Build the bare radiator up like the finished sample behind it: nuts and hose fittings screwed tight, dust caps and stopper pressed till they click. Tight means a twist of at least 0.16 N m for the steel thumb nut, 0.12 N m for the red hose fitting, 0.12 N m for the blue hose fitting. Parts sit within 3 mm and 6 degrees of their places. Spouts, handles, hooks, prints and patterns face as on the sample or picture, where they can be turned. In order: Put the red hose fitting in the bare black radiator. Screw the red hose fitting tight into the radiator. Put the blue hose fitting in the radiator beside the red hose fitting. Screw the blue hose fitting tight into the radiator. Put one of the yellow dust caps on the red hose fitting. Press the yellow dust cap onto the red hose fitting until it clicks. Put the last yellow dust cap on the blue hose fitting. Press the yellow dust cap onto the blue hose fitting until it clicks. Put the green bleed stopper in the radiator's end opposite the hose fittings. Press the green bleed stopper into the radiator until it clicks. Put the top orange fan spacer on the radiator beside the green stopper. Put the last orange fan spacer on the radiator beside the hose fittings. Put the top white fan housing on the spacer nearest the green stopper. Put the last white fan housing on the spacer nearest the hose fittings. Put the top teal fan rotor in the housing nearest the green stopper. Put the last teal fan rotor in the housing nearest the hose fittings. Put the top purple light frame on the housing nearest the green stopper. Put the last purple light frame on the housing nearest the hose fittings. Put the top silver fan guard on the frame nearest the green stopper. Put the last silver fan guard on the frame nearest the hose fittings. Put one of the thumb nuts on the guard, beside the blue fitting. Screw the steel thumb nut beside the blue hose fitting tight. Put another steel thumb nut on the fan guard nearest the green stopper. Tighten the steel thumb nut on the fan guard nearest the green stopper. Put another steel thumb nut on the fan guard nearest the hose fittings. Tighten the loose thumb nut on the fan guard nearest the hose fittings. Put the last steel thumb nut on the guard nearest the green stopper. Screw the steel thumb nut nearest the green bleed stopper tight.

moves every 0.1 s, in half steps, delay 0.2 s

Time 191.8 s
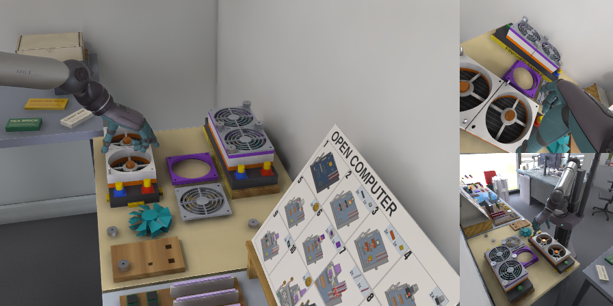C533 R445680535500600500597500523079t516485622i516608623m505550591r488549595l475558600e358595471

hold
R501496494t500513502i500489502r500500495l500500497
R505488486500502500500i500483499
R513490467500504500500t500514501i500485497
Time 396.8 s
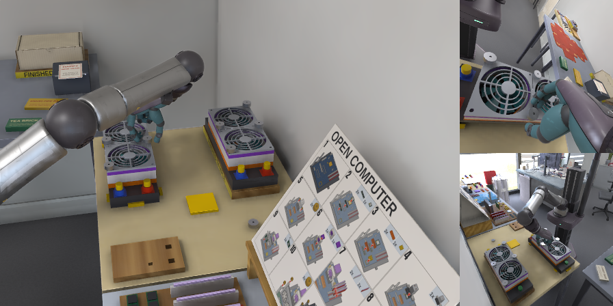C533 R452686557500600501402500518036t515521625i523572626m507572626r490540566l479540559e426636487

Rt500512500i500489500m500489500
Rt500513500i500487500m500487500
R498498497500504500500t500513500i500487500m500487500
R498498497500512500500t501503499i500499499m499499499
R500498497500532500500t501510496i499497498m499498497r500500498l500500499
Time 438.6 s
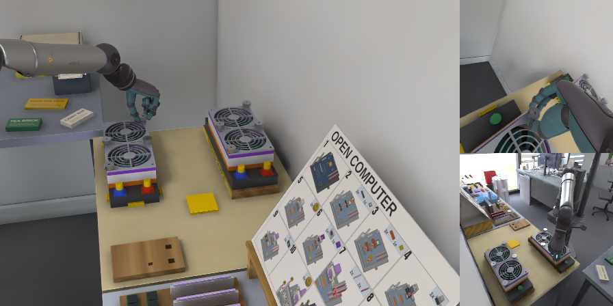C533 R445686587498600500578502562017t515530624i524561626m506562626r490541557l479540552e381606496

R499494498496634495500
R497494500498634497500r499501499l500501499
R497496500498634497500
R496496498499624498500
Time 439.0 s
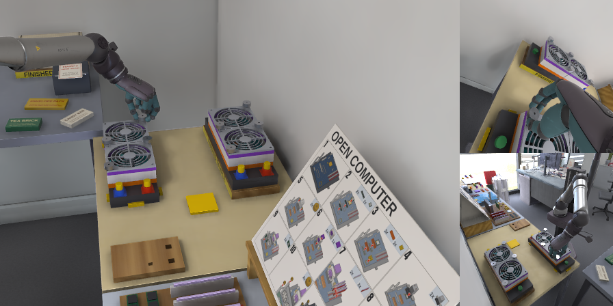C533 R445686587499600500600501493017t516529624i524561626m506561625r490542557l478541551e369614511

R497496500499606498500
R496496498499576498500
R496496498498544501500
hold
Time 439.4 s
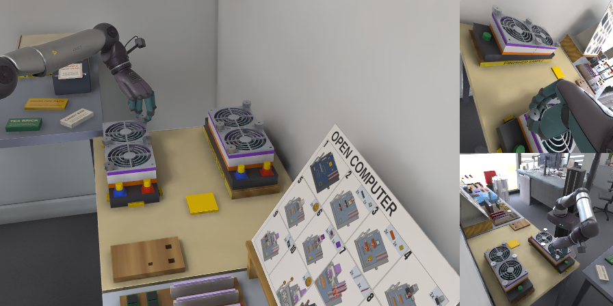C533 R445686587500600501573500432017t515529624i524560625m506561626r490542556l478542551e374631527

hold
Rt501509498i499496499m500496498r500501500
hold
hold
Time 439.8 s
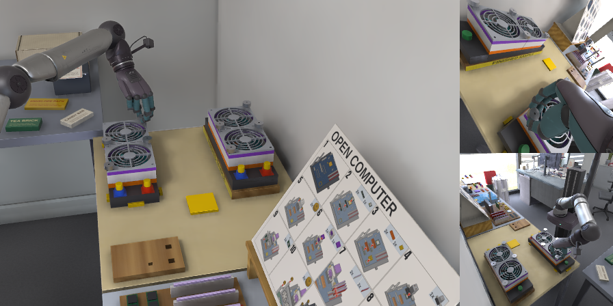C533 R445686587500600500564500423017t515529624i524560626m506562626r490542556l478542551e379639531

hold
hold
R496496498
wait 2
Rt500504499i500497499m500497499
R496494498500494500500t500499500i500499500m500499500
R498494497500478500500t500497500i500502500m500502500
R499496498502456499500t500495500i499504500m500504500
R499496498502424499500t500490500i500512499m500510499r500499502l500499501
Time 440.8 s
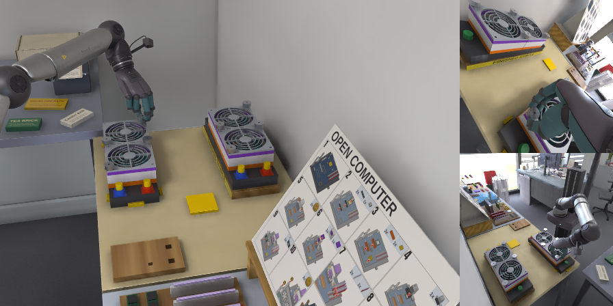C533 R445686587500600500565500424019t515529624i524562626m506564626r490543556l478542551e379639531

R499498498500394500500t500494500i500510499m500508499r500500504l501497503
R499498496500374500500i500506499r500499504l500499504
R498498494500366500500m500501500l500499503
R496500495502362499500i500499500r500497504l501499506
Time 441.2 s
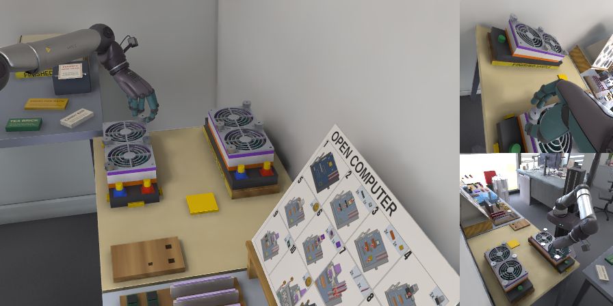C533 R445685587499600500591501459037t515521624i524573625m506572625r490543559l478540553e371626524

R498498497502364499500r500498504
R498498497502368499500r500499504
R498498497502374499500r500500502
R500496497503378498500r500500502
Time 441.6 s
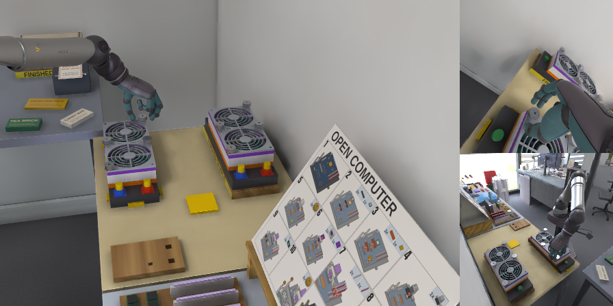C533 R445686587499600499594502533037t515521624i524572625m506573625r490540564l479539559e371611507

R500496497504380499500
R503494498504378499500
R503492498503372500500
R503492498504368502500e648572458
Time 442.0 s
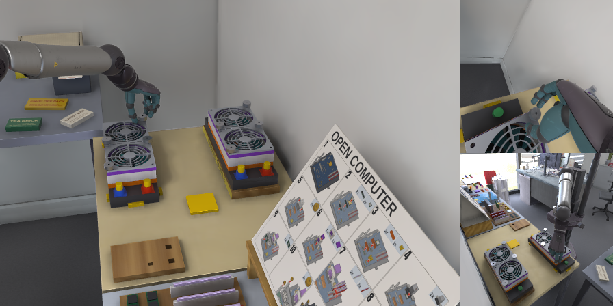C533 R444686587500600498551502586037t515521624i524572625m506573626r490540566l479539559e385607493

R503492498504364502500
R503492495505362503500
R503494495504362502500
R505498493502370503500
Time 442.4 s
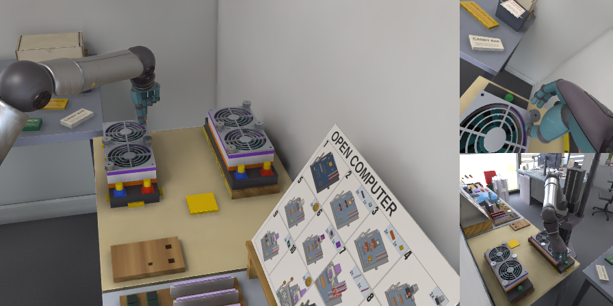C533 R444686587501600498480502598037t515521624i524572625m506573626r490540566l479539559e407616486

R503500495501390504500
R502502493500418503500
R499502493500452503500
hold
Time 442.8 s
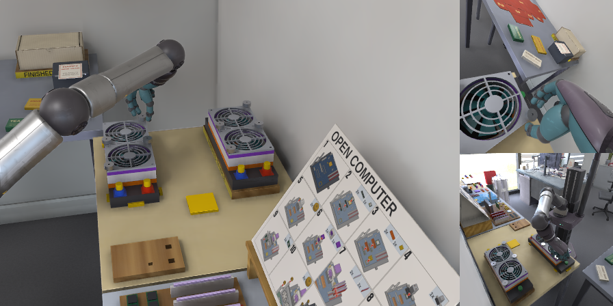C533 R445685588501600500422500562037t515521624i524572625m506573626r490540566l479539559e420635497

hold
hold
hold
hold
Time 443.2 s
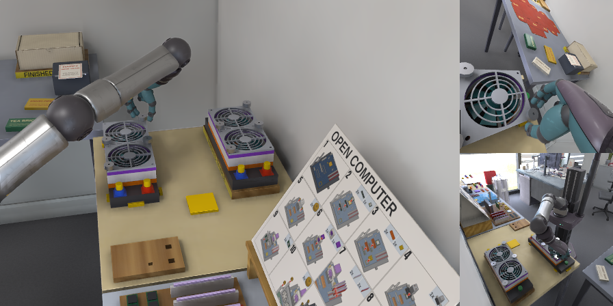C533 R445685587500600500414500550037t515521624i524572625m506573626r490540566l479539559e420643505

R499498496
Rt500511500i500490500m500489500
Rt500512500i500488500m500488500
R498498497499504498500t500512500i500488500m500487500
R498498497499508498500t500501499i499500499m500500499
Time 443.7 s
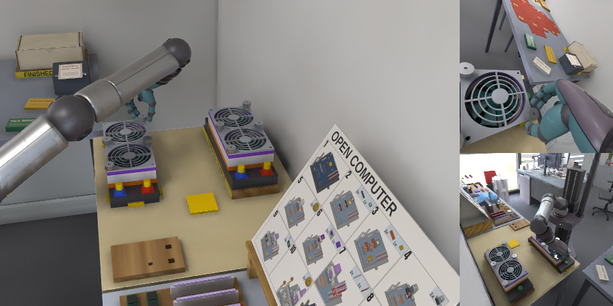C533 R445686587500600500414500550027t515526625i524567626m506567626r490540566l479539559e420644505

R499498498500518500500t501505498i499500499m500501498r500500498l500501499
R499498498502538499500t502510496i499499498m500499497r500500497l500500497
R499496498502566499500i500497499l501500497
R496496498502594499500t501511497i500495499m500496499r500500497l501500497
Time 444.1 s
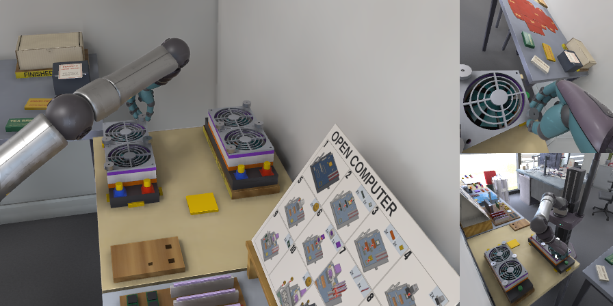C533 R445686587500600499417500555020t515528624i523563625m506563624r490540565l479539559e420642504

R496496498500616500500r500500497l501501497
R498496497501628502500i499496499
R498496497502634499500r500500497l500500498
R498498497502636499500t503511497l500500498
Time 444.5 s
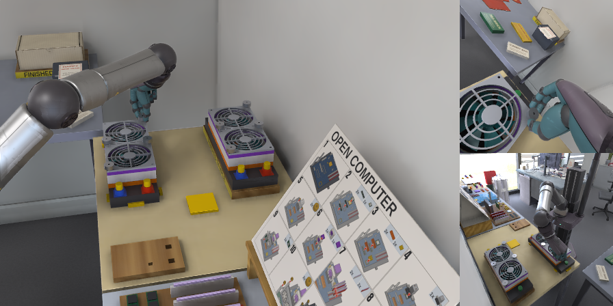C533 R445686587500600498455502589017t514529624i524562625m507561624r490540561l479540555e417627490

R496498498502634499500r500501497l500500498
R498498497503630498500l500501498
R496496498503626498500
R496496498503622498500
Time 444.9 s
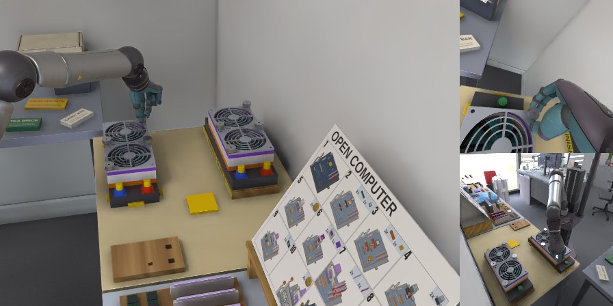C533 R445686587499600498529502596017t513530624i523562625m507562624r490540558l479540553e400611487

R497494500503622498500t504509498r500501499l500501499
R497494500500626497500
R497494500500630497500
R498494501499634496500i499495499r499501499
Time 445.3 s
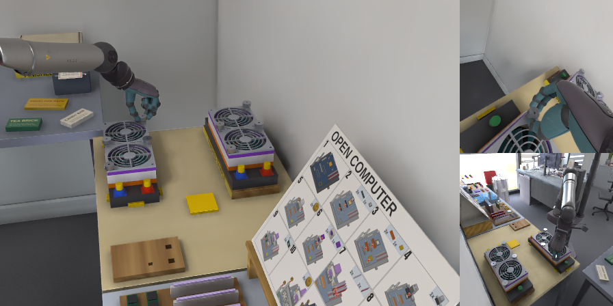C533 R445686586498600500583502555017t514530623i523563625m507562624r490541557l478541551e379607497

R498494501499636496500
R498494501498636497500
R496496501499632498500
R496496501499616498500
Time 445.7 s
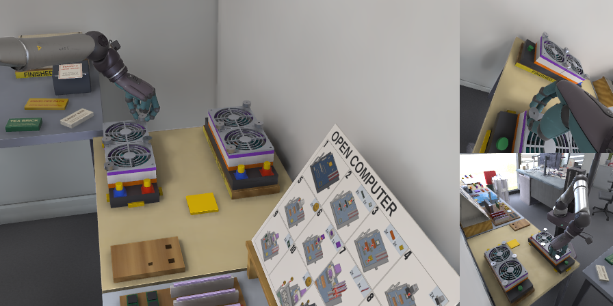C533 R445686587499600500599502484017t515529624i523562625m507561624r490542556l478541551e370615513

R496496501499594498500
R497496500499560498500
R497496500
hold
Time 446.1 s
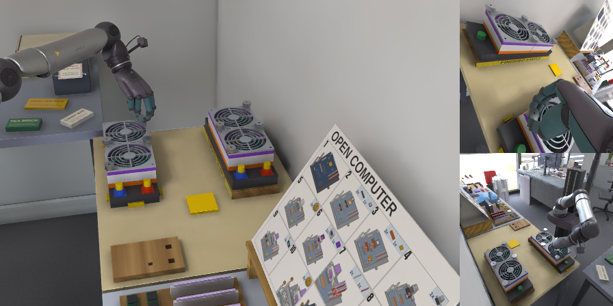C533 R445686587500600500570501429017t514530624i523562625m507562624r490542556l478541551e375633528

hold
hold
hold
R499496498t502505499i500498499m500498499
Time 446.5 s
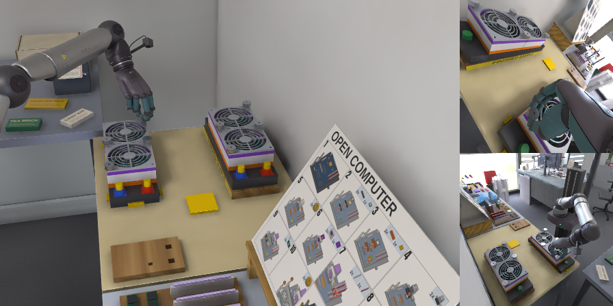C533 R445686587500600500564500423017t514530624i523563625m507562624r490542556l478541551e379638530

R499498498500496500500t501500500i500499500m500499500
R500498497500478500500t500498500i500502500m500502500
R500498497500456500500t500496500i500504500m500505500
R499498496500422500500t501493500i500509500m500509500r500499502l500499501
R498498497500394500500t501493500m500509500r501497503l501497503
R498496497500376500500t501496500m500505501r500499506l501498505
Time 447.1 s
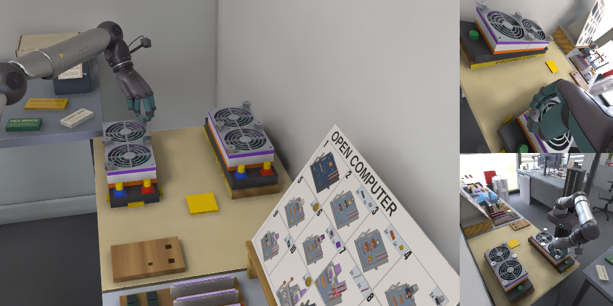C533 R445686587500600500571500430022t514527624i523564625m507564624r490542556l478541551e376634529

R496498498500366500500r500499504
R496498498500362500500r500500503
R495498497502362499500r500500502l500501503
R496498498502368499500r500500502
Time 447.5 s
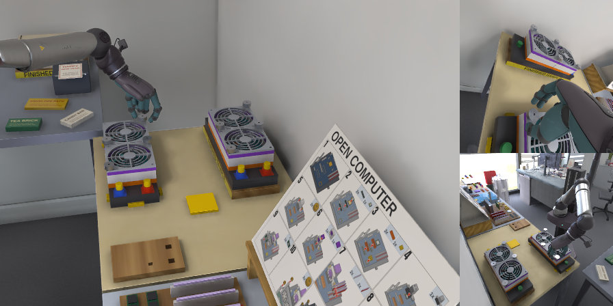C533 R446686587499600500599501485036t515521624i523572625m507572625r490540561l479539555e369617516

R498496497503374498500r500500502l500500502
R499496498502378499500r500500502l500500501
R500494497503380500500r500500502l500500501
R502494499503378500500r500500502l501500501
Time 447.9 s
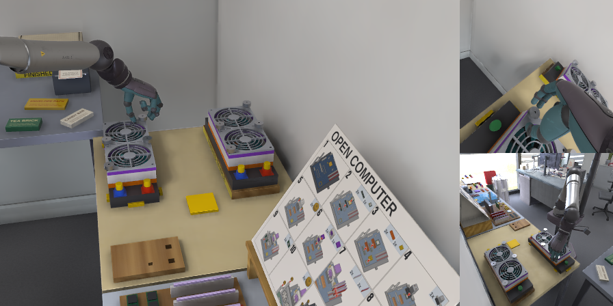C533 R445687587499600498582502557036t515521624i523572625m507572625r490540564l478540558e377607499

R502492499504372502500
R502492499506366501500
R503492498505364503500
R503492498505362503500
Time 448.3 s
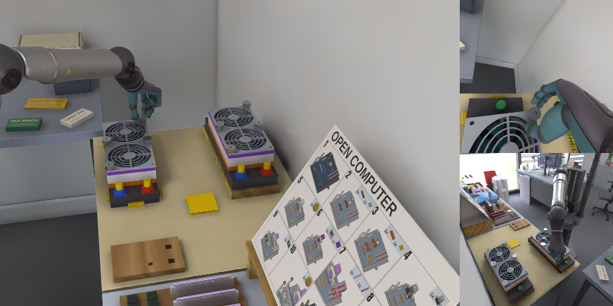C533 R445687587500600497528503596036t515521624i523572625m507572625r490540566l479540559e396609488

R503494495502362503500
R503496495502370503500
R502498493502390503500
R502500493500418503500
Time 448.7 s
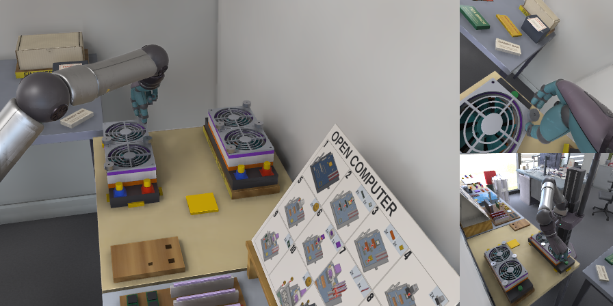C533 R445686587501600499453502588036t515521624i523572625m507572625r490540566l479540559e415625489

R499500493500452503500
hold
hold
hold
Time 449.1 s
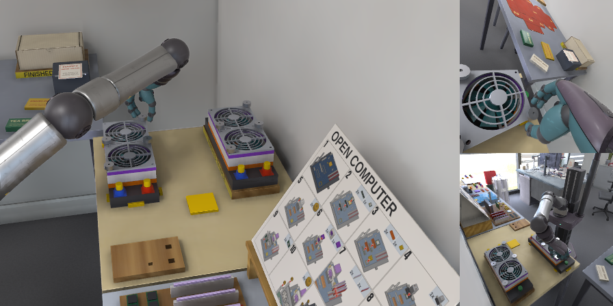C533 R445686587501600500415501553036t515521624i523572625m507572625r490540566l479540559e420642503

hold
hold
hold
R499500496
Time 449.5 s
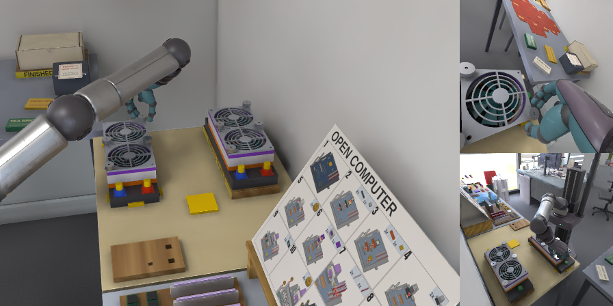C533 R445686587500600500414500551036t515521624i523572625m507572625r490540566l479540559e420643505

hold
hold
R500498497
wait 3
Rt500504500i500496500m500495500
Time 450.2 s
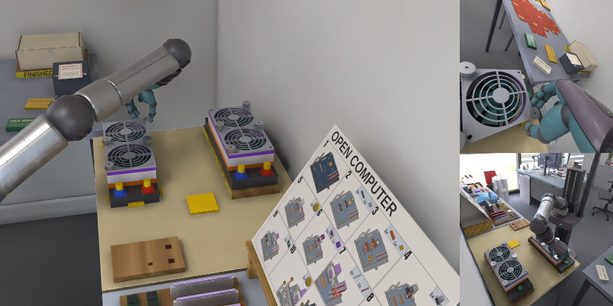C533 R445686587500600500414500551036t515521624i523572625m507572625r490540566l479540559e420643505

R498498497500502500500t500511500i500489500m500488500
R498498497500506500500t500511500i500489500m500488500
R498498497502512499500t500510500i500489500m500494500
R500498497502530499500t500498500i500497500m500500499
R500498497502552499500t501506498i500498499m499495498r500500499
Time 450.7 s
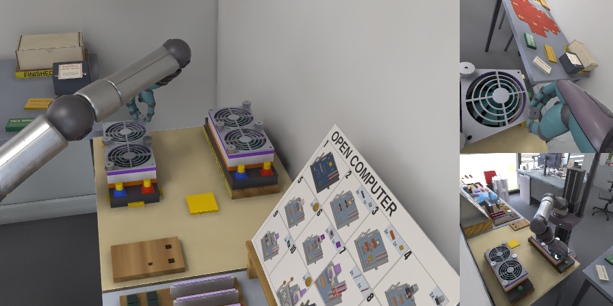C533 R445686587500600500414500551020t515529624i523564626m507563626r490540566l479540559e420643504

R500498497500584500500t502513495i499495497m499491496r500500497l500500497
R499498496500608500500t502519494i498492497m499490496
R499498496500624500500t502518494i498491497m500491496r500500497
R499498496502632499500t501518494i498490497r500500497l501500498
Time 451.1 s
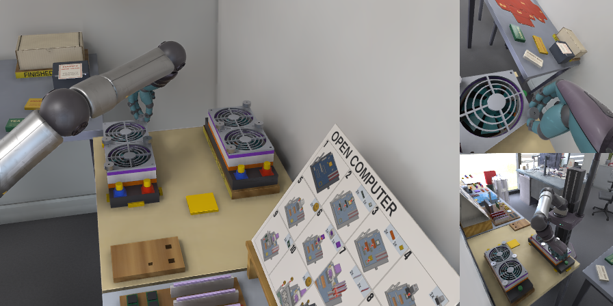C533 R445686587501600499430501571017t515530624i524562625m506562625r490540565l479540559e420634495

R499498496502634499500l501501498
R499498496502634499500m500491497r500500497l501501498
R499498496502630499500r500500497l500500498
R499498496502626499500
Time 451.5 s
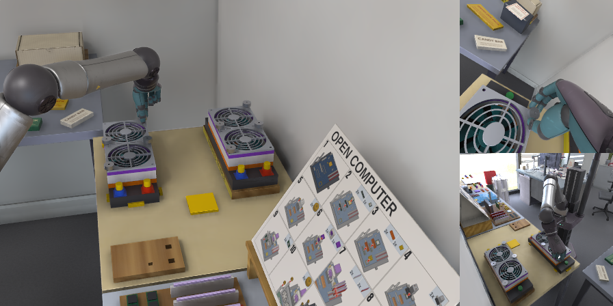C533 R445686587500600498494502600016t515531624i524562625m506561625r490540561l479540555e407615485

R499498496500622497500r500501497l500500498
R499496498500622497500
R499496498499624496500
R499496498499628496500t502517495r499501499l500501499
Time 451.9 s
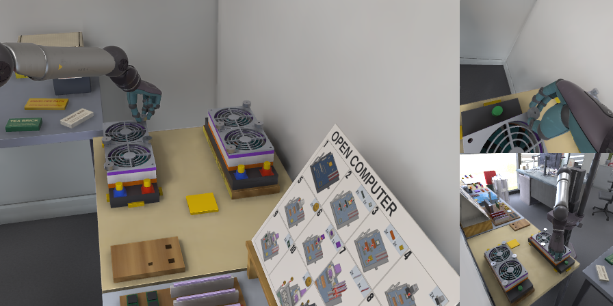C533 R445686587498600499561502579016t515531623i524562625m506562625r490540558l479540553e385607493

R500496497498632497500
R500496497498634497500
R499496498498634497500t502519494r500502499l500501499
R499496498498634497500
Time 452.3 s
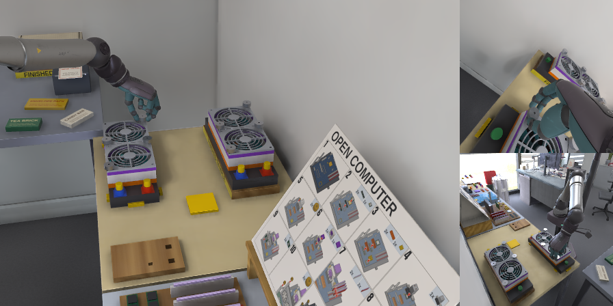C533 R445686587498600500598502520016t515530624i524562625m506561625r490541557l478541552e371611507

R498496497498622497500
R498496497499604498500
R496498498500574500500
R498498497498542501500
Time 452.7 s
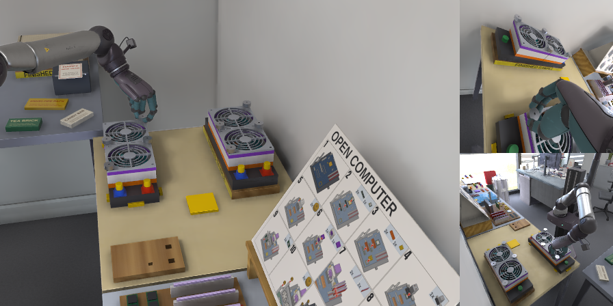C533 R445686587499600500585501448016t514530624i524560625m506560625r490543556l478542551e372627524

hold
Rt506520493i498492497
hold
hold
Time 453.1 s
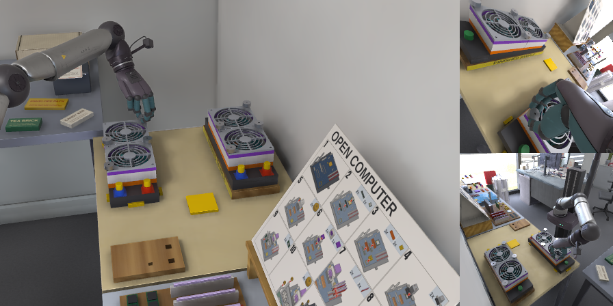C533 R445686587500600500564500424016t513530624i524560625m506561626r490543556l478542551e379638530

R496496498t504514496i499494498m500494497
R496496498500494500500t501504499i500498499m500498499
R496496498500478500500t499499500i500501500m500501500
R496496498500456500500t499496500i500503500m500503500
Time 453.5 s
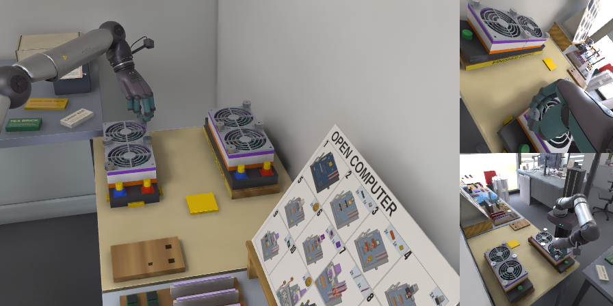C533 R445686587499600500564500423016t514530624i524561625m507561625r490543556l478542551e379639531

R496496498500424500500t500495500i500505500m500506500
R497498500500394500500t501490500i500511500m500512499r500499502l500499501
R498498497500374500500t502495500i500508500r500498506l500498503
R498498497502366499500m500505500r500498505l500498505
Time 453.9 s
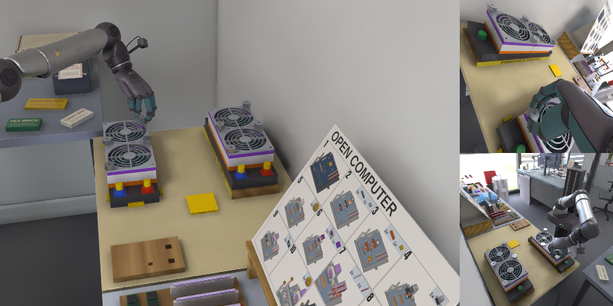C533 R445686587499600499578500438023t513526624i524564625m507565626r490543556l478542551e374631527

R496498498502362499500l501499503
R496498498502364499500m500499500r500498503l501498503
R496498498502368499500r500498503l501498503
R498498497502374499500r500499503
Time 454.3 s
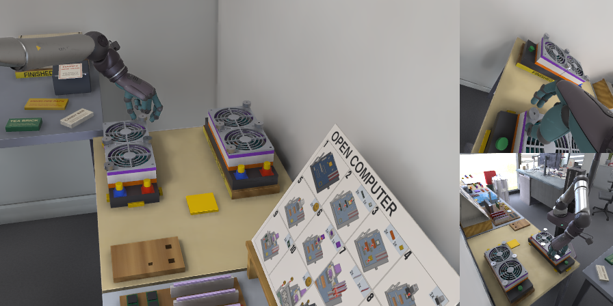C533 R445686587499600499600501505037t515521624i524572625m507573625r490541561l478540555e369614512

R499496498503378500500
R500494497503380500500r500501501l500501501
R502494499503378500500r500501501
R503494498504372499500r500501501l500501501
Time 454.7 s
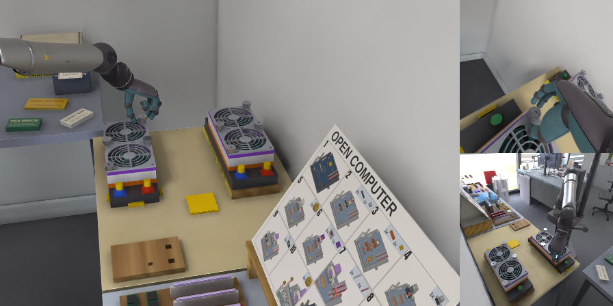C533 R445687587499600498571502570036t515521624i524572625m507573625r490539564l479538558e381607496

R503492498506366501500l500500501
R503492498505364503500r500500501
R503492498504362505500
R502494496502362503500
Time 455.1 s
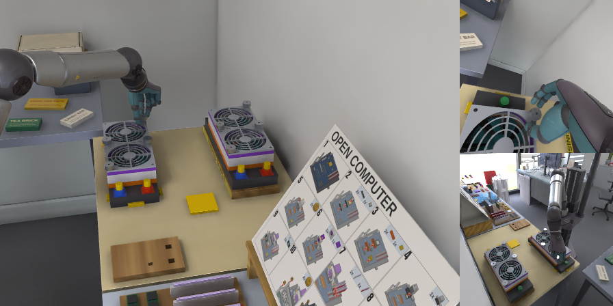C533 R444687587501600497509503600036t515521624i524572625m507573625r490540565l478539559e401612487

R503496495502372503500
R502498493502390503500
R502500493501418504500
R501502492500452503500
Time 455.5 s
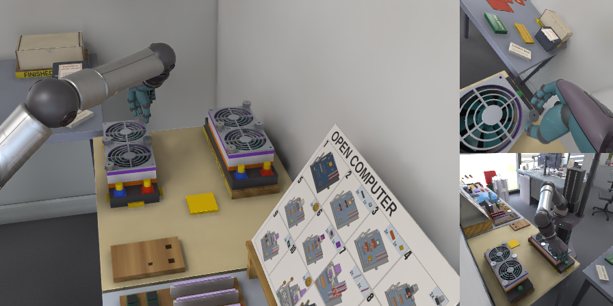C533 R445686587502600499437502578036t515521624i524572625m507573625r490540566l478539559e418630493

hold
hold
hold
hold
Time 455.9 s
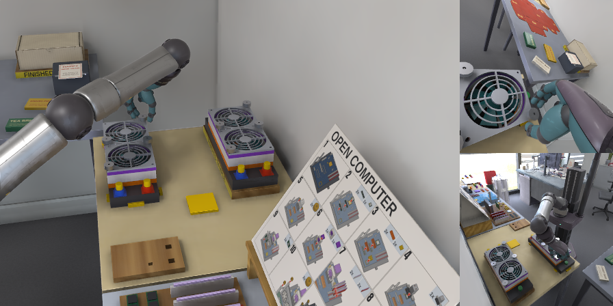C533 R445686587501600500414500551036t515521624i524572625m507573625r490540566l478539559e420642504

R499498498t500504500i500496500m500496500
Rt500511500i500489500m500489500
Ri500489500m500489500
Rt500510500i499489500m500489500
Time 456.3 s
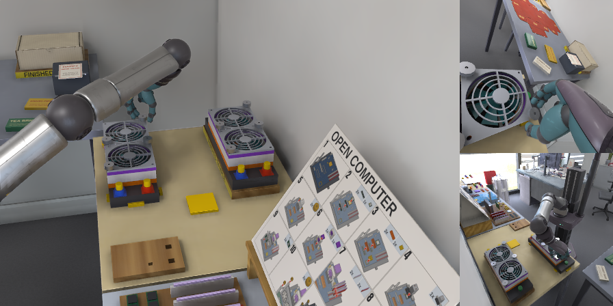C533 R445686587500600500414500550035t515522624i524572625m507572625r490540566l478539559e420643504

Rt500497500i499495500m500495500
Rt500503499i499498499m499498499
Rt501517494i499494497m499494496r500501498l501501498
Rt503529489i498489495m499489494r500500497
